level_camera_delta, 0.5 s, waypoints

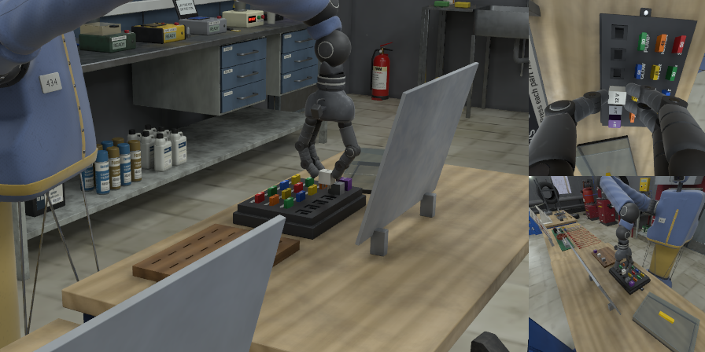R 142 510 1857, -2 100 0, -86 -2 51, 25, tips 0 -24 176, 15 24 178, -15 24 178. Base. Camera 624, 0 27 96, 100 -1 0

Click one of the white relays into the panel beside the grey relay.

R505517507500499498486t500505498i500497499m500497499 B500500500
